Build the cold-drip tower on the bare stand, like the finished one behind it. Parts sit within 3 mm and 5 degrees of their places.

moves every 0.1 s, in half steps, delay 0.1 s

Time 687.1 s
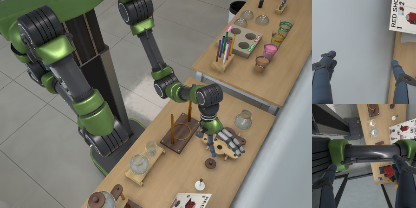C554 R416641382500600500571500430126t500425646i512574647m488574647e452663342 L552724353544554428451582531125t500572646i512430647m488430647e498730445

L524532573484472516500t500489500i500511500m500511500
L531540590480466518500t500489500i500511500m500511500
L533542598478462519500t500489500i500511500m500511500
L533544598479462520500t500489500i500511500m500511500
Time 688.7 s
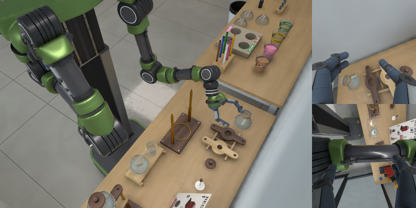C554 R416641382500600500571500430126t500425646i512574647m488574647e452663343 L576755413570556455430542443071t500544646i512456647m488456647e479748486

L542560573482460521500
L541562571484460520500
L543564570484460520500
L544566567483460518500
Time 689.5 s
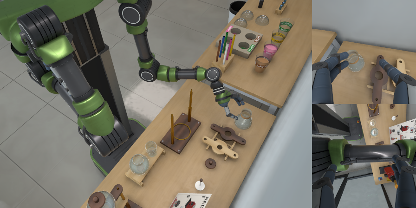C554 R416641382500600500571500430126t500425646i512574647m488574647e452663342 L592778438571566477460511409072t500545646i512456647m488456647e476748490

L536554549485468515500
L524538535490476510500
L514522522494486506500
L503510510
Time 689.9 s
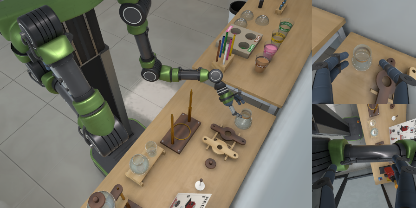C554 R416641382500600500571500430126t500425646i512574647m488574647e452663342 L597787446569571484476501403072t500545646i512456647m488456647e478748490

L500502504
L498500501500498500500
L498498501
hold
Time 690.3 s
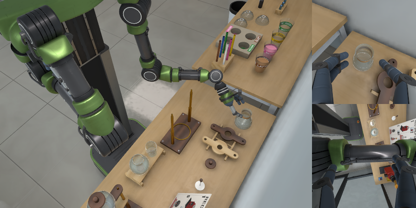C554 R416641382500600500571500430126t500425646i512574647m488574647e452663343 L598788447569571485478500402072t500545646i512456647m488456647e478748490

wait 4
L496496502
hold
hold
hold
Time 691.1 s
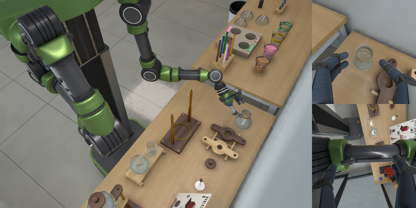C554 R416641382500600500571500430126t500425646i512574647m488574647e452663343 L598788447569571485478500402072t500545646i512456647m488456647e478748490

L504506498
L511514496
L524528494
L535538493t500496500i500504500m500504500
L536540492t500488500i500512500m500512500
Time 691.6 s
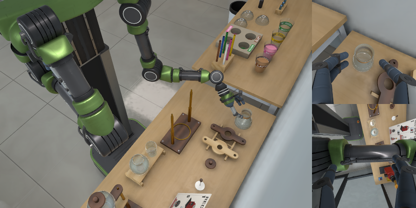C554 R416641382500600500571500430126t500425646i512574647m488574647e452663343 L600790446569571485478500402072t500545646i512456646m488456647e480748489

L533534493i500512500m500512500
L520520496t500489500i500512500m500512500
L511510499t500494499i500505500m500505500
Lt500486496i500511498m500510498
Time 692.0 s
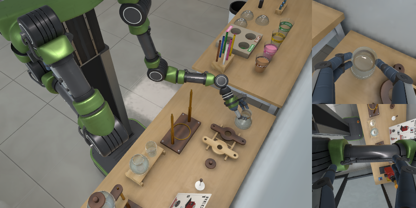C554 R416641382500600500571500430126t500425646i512574647m488574647e452663343 L606797445569571485478500402050t500534646i512467647m488467647e487746488

Lt500477493i500518496m500515496
Lt500478493i500518495m500516496
Lt500478494i500520495m500517496
Lt500480494i500519495m500516496
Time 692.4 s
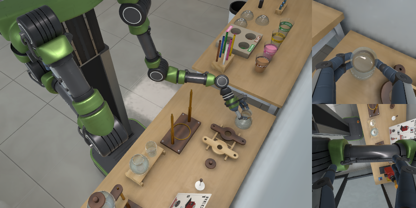C554 R416641382500600500571500430126t500425646i512574647m488574647e452663343 L606797445569571485478500402045t500530644i512468647m488470646e487746488

Lt500481495i500518496
Lt500482495i500517496m500515497
Lm500514497
hold
L500498500t500483496
L498488501
L495476498500502500500
L482452487499506498500
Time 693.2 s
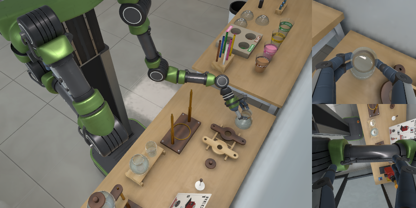C554 R416641382500600500571500430126t500425646i512574647m488574647e452663343 L606797445569571485478500402045t500531645i512468646m488470646e487746488

L463432477499510498500
L437416464500514500500
L418410458500516500500i500516497m500513497
L403412452500516500500
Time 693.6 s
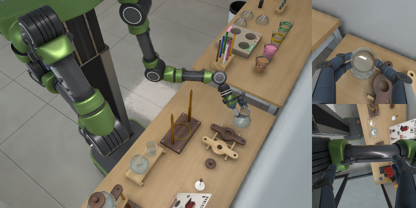C554 R416641382500600500571500430126t500425646i512574647m488574647e452663343 L599785440568571480472500404045t500531645i512468646m488470646e483747488

L397418453500514500500
L394424451500510500500t500483496
L390428448500506500500
L389436442500504500500
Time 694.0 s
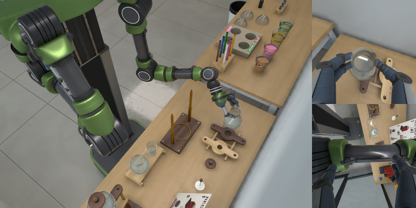C554 R416641382500600500571500430126t500425646i512574647m488574647e452663343 L582771432566571476465500406045t500531645i512468647m488470646e472748490

L390444437498504501500
L388460436498506501500
L384478442498506501500
L380506460500510500500
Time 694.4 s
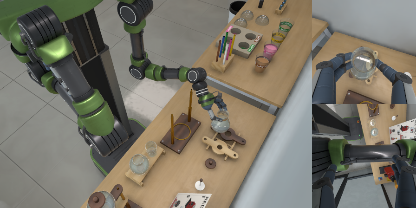C554 R416641382500600500571500430126t500425646i512574647m488574647e452663343 L562762420565571474463500407045t500531645i512468647m488470646e463748495

L380530484500512500500
L380554510498514501500
L386566530498514501500
L392574545498514501500
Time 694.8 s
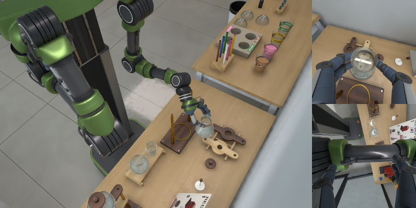C554 R416641382500600500571500430126t500425646i512574647m488574647e452663343 L541768417563571470457500410045t500531645i512468647m488470646e453746506

L396576552500514500500
L402578558500514500500
L410574556500512500500
L428560548500510500500
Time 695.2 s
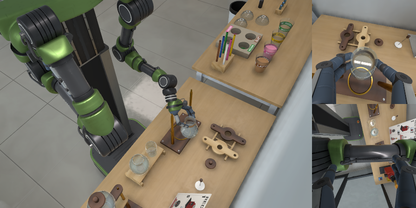C554 R416641382500600500571500430126t500425646i512574647m488574647e452663343 L523782426561571464449500414045t500531645i512468647m488470646e439739521

L448542535
L472524520500504500500
L487510509
L496500502
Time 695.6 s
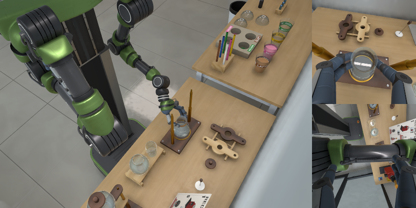C554 R416641382500600500571500430126t500425646i512574647m488574647e452663343 L515789432559571462446500416045t500531645i512468647m488470646e433733529

hold
Lt500484496i500515496m500512497
L498498501
L498500501
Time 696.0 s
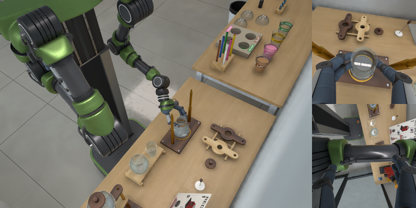C554 R416641382500600500571500430126t500425646i512574647m488574647e452663343 L515789432559571462446500416045t500531645i512468647m488470646e433733529

L498502501
L498506501
L499510503501500502500
L499512503
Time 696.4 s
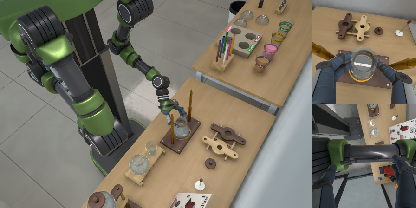C554 R416641382500600500571500430126t500425646i512574647m488574647e452663343 L515790431559571462446500416045t500531645i512468646m488470646e433733529

L499514503
L498512501
hold
hold
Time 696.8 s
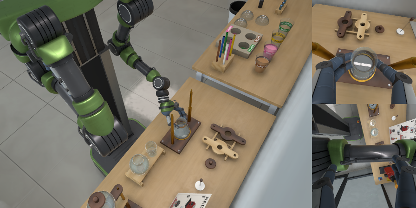C554 R416641382500600500571500430126t500425646i512574647m488574647e452663343 L515792432559572463446500416045t500531645i512468646m488470646e433734528

hold
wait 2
R507500505504502500500t500508500i500492500m500492500 L498502501t500492499i500508499m500507499
R516498509512506500500t500512500i500488500m500488500 Lt500501500i500501500m500501500
R534498516523512501500t500511500i500489500m500489500 Lt500501500i500499500m500498500
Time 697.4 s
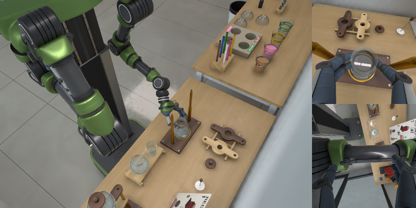C554 R417641382500600502571501429123t500429646i512569647m488569647e452664343 L515793432559572462446500416046t500531645i512468646m488470646e433734528

R549498519532518501500t500510499i500490499m500490499 Lt500502500i500497500m500497500
R563500520537522501500t500511500i500489500m500489500 L499500503t500503500i500496500m500496500
R570500519538526500500t500511500i500489500m500489500 L497496504t500508500i500492500m500492500
R574504519538528500500t500512500i500488500m500488500 L490486507t500511500i500491500m500489500
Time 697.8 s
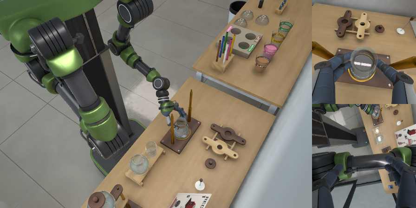C554 R426641385500598520563516424095t500443646i512555647m488555647e451671344 L515793432559572463446500416052t500535645i512464647m488466646e433734528

R577508515537530501500t500511500i500489500m500489500 L482474512
R579514512537532501500t500511500i500489500m500489500 L475458516501502497500
R581520506535532501500t500511500i500488500m500488500 L478444514503504496500
R583532502533534502500t500512500i500488500m500488500 L506436494504510495500
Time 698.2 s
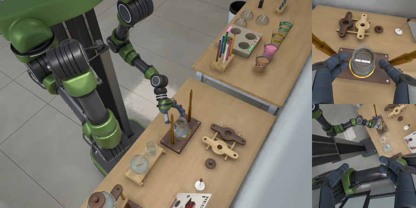C554 R440642388504591541548534419068t500457646i512542647m488542647e450682346 L512788433559572462446501416070t500544645i512457647m488457646e432731531

R583542498531536503500t500512500i500488500m500488500 L541434471508516493500
R584556495529540503500t500512500i500488500m500488500 L574436448513520491500
R581566494528540501500t500512500i500488500m500488500 L593438436517524489500
R577580495523542501500t500507498i500494499m500494499 L600442428518526488500
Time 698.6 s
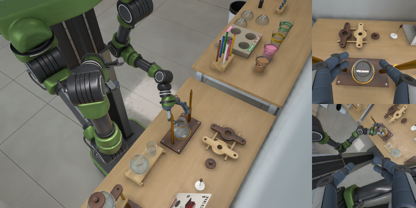C554 R455650388513582556529551419040t500471646i512528647m488528647e446696350 L519777428558571461438508422071t500545645i512456647m488457646e433735526

R572592495522544502500t500503500i500497500m500497500 L599442423518528488500
R568604495517544502500t500506499i500495499m500495499 L594448417520532487500
R564612492514544504500t500513496i500490497m500490497 L587454414522534486500
R561618490509544504500t500502499i500498499m500498499 L577466408523536488500
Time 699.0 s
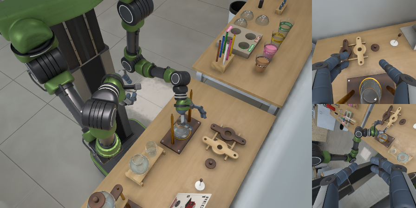C554 R469666387526575561507562422026t500478645i512522646m488522646e438715359 L536768414557571459426521436071t500545645i512456647m488457646e452746506

R558622485506542506500t500497501i500501501m500501501 L565478406525536487500t500504500i500496500m500496500
R553622480502540508500i500504502m500504502 L547494406526538488500t500509500i500491500m500491500
R550622475500538512500 L533506409526538488500
R550622471499534514500 L518520413527540490500
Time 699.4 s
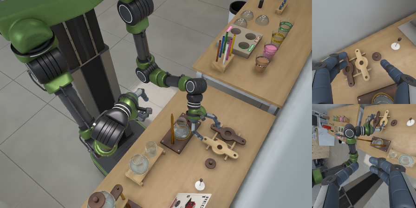C554 R479688384538574556485564425025t500479645i512521646m488521646e427730372 L547765397553574457417535458082t500550645i512451647m488451646e473748487

R548622467495532516500 L510530417527540490500
R548620463494528519500 L504540423527540492500
R547620461493526520500 L500544429526540493500
R546620459493524520500 L501548436525540496500
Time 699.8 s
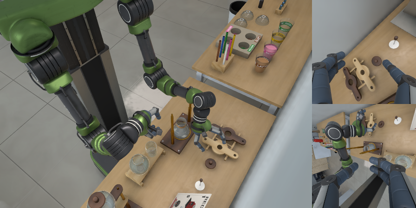C554 R488709378539579547465560428026t500478645i512521647m488521647e420738382 L549770383547578458412545485088t500553645i512448647m488448646e484745473

R546620459492522523500 L502548442525540496500
R543620458492520523500 L509546450525540496500
R542620459490520524500 L513544457525540496500
R540622460488520525500 L520540466524540498500
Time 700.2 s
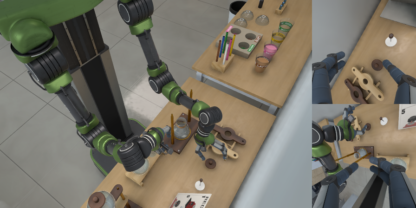C554 R497731370533586539448551432026t500478645i512521647m488521647e418740386 L550779372539583460413548514088t500553645i512448647m488448646e491740462

R539622458488520525500 L527538474524540498500
R538622457486518524500 L533532485525542500500
R536622458486518524500 L536530492525542500500
R533622457483518523500 L539524501523542501500
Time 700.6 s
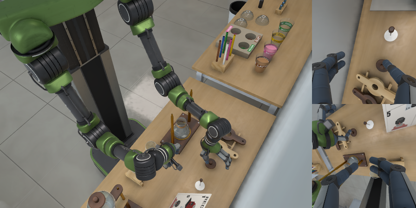C554 R504753362524592530434538435026t500478645i512521647m488521647e418740388 L555786368530588464421544542088t500553645i512448647m488448646e499733451

R529620457480518522500 L540522510523540501500
R524608460479516520500 L540520519523542501500
R518588465482514517500 L537520526523542501500
R511556478488510511500 L534520534522542502500
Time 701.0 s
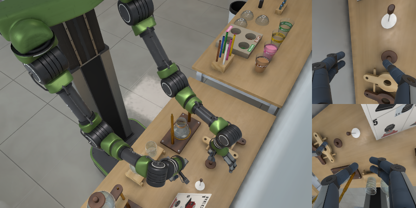C554 R508774354513598518423521439026t500478645i512521647m488521647e421739388 L562791370521593470434536566088t500553645i512448647m488448646e507725443

R503528489 L529520541523542504500
R501508497 L524520548523542504500
R500500500497500499500 L518520554523542504500
R498498501 L512522560520542503500
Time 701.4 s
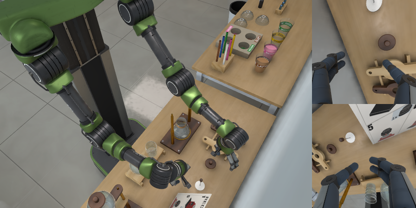C554 R510780352510599514421516441026t500478645i512521647m488521647e423739387 L567795377512597479453524585088t500553645i512448647m488448646e513717438

L509522563520542503500
L502526570521544505500
L499526573521544505500
L494528576519544506500
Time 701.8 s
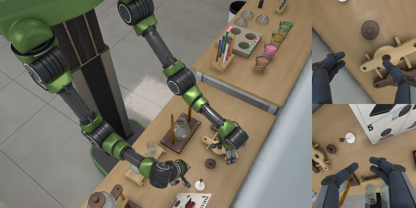C554 R510780352510599513421516441026t500478645i512521647m488521647e422739388 L569800388505599489477512597088t500553645i512448647m488448646e515717439

L491528575518542504500
L488526566515536503500
L489520551511528503500
L492510532507516501500
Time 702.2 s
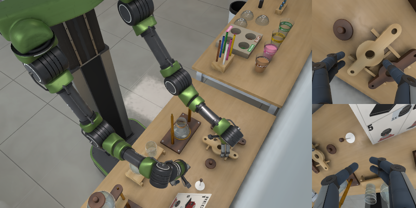C554 R510780352510599513421516441026t500478645i512521647m488521647e422739388 L567805400500600498501502600088t500553645i512448647m488448646e511723445

L497504515
hold
hold
hold
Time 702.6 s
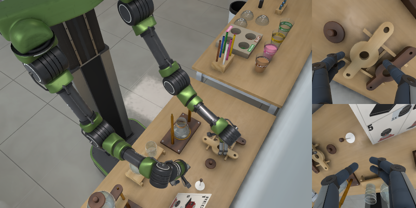C554 R510780352510599513421516441026t500478645i512521647m488521647e423739388 L567806403500600500506500600088t500553645i512448647m488448646e509726447

hold
hold
hold
R496498502
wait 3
L497506504498502501500
L497516504
L497532504
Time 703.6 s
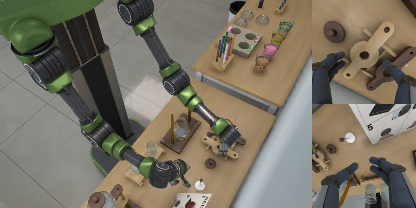C554 R509780352510599513421516441026t500478645i512521647m488521647e422739388 L567806403500600500506500600088t500553645i512448647m488448646e510726447

L497540504t500494500i500504500m500505500
L497538504t500488500i500512500m500512500
L497526504t500492500i500505500m500506500
L498514501t500499500i500502500
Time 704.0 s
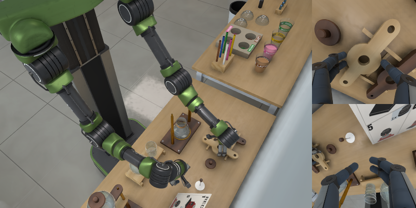C554 R509780352510599513421516441026t500478645i512521647m488521647e422739388 L567813404499600500506500600077t500547645i512453647m488453646e511723445

Lt500490500i500505500m500507500
Lt500479498i500514499m500516499
Lt500469495i500522498m500523498
Lm500523498
Lt500470495i500523498m500525498
